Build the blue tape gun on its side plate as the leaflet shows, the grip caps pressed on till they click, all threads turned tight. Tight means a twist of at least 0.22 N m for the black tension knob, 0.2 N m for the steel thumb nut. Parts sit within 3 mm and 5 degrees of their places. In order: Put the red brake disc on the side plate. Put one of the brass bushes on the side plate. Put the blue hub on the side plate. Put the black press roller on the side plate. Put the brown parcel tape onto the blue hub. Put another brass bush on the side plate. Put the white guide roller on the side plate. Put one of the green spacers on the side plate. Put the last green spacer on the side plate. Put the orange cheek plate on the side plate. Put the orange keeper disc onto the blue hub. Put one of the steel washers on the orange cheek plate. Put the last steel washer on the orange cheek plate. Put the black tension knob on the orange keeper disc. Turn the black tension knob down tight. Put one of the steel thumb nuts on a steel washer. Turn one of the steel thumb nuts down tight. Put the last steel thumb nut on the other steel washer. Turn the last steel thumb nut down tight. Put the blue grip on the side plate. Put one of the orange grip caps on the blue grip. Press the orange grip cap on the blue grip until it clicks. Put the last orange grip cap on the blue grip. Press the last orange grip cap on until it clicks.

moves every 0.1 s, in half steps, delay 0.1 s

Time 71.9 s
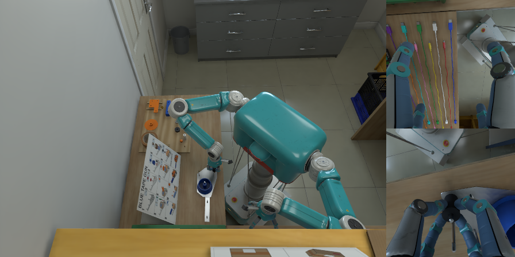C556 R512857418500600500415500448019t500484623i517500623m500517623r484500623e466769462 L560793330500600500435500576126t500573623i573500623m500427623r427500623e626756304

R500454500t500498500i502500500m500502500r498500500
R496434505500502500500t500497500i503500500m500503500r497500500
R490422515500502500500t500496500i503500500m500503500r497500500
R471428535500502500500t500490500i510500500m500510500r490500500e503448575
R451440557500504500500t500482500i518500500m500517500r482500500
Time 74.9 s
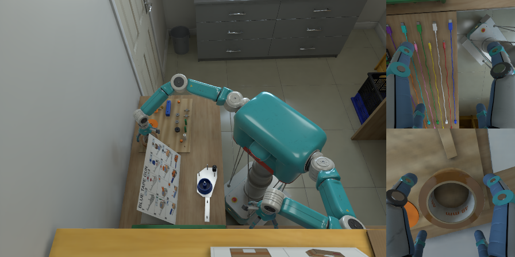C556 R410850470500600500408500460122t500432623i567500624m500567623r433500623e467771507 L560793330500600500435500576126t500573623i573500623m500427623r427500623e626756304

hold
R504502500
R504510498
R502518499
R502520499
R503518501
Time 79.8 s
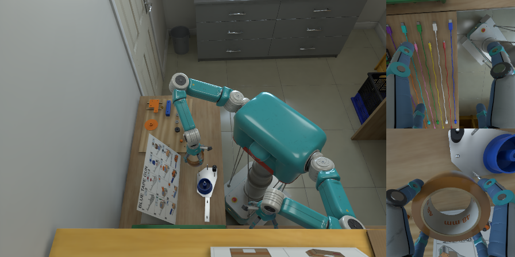C556 R485833423500600501418500443101t500443623i558500624m500557623r443500623e468755489 L560794330500600500435500576126t500573623i573500623m500427623r427500623e626756304

R539488403i474498499r527498498e509496396
R536490409500496500500i474498499r527498498
R532498422498494501500i474498499r527498498
R527508439i474498499r527498498
R517518459499496498500i474498499r527498498
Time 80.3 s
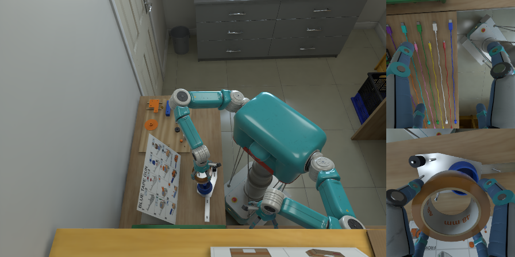C556 R495831398500600500421500439101t500443623i558500624m500557623r443500623e470755462 L560794330500600500435500576126t500573623i573500623m500427623r427500623e626756304

R509522477i474498499r527498498
R504514491i474498499r527498498
R502502499498500501500i474498499r527498498
Ri474497499r527498498
Ri474497499r527497498
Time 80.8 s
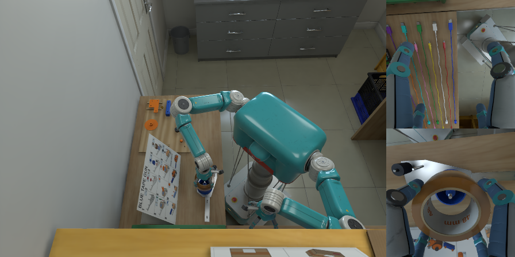C556 R498835391500600500422500437101t500443623i558500624m500557623r443500623e471759455 L560794330500600500435500576126t500573623i573500623m500427623r427500623e626756304

Ri474497499r527497498
Ri474497499r527497498
R503504501i474497499r527497498
R504516503i474497499r527497498
R504526503i474497499r527497498
R501530502i474497499r527497498
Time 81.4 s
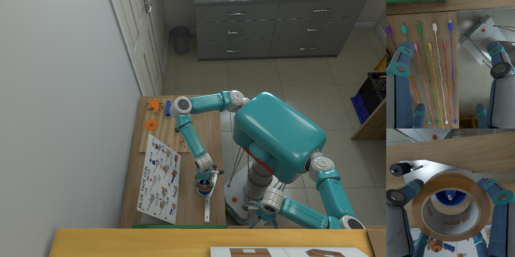C556 R498837391500600500422500437101t500443623i558500624m500557623r443500623e471760454 L560793330500600500435500576126t500573623i573500623m500427623r427500623e626756304

R501526502i474497499r527497498e502508490
R501520502i474497499r527497498e501508493
R503516501i474497499r527497498e501508493
R501518502i474497499r527497498e499512494
R501522502i474497499r527497498
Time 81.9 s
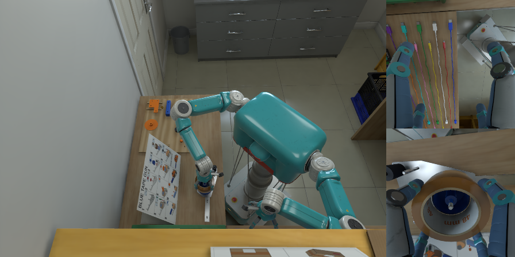C556 R498845391500600500422500437101t500443623i558500624m500557623r443500623e471763452 L560794330500600500435500576126t500573623i573500623m500427623r427500623e626756304

R503528501i474497499r527497498
R503530501i474496499r527497498
R501528502i474496499r527496498
R500520500i474496499r527496498
R501512502i474496499r527496498
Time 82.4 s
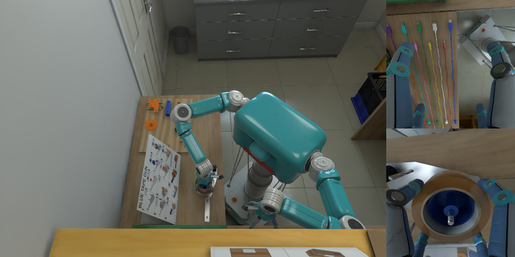C556 R498853391500600500422500437101t500443623i558500624m500557623r443500623e470768451 L560794330500600500435500576126t500573623i573500623m500427623r427500623e626756304

R501504502i474496499r527496498
Ri474496499r527496498
Ri474496499r527496498
Ri474496499r527496498
Ri474496499r527496498
Rt500508501i487498501m500487501r514498501
R501498502500498500500t500499500i500500501m500500501r500500501
R501492502t500498500i501500500m500501500r499500500
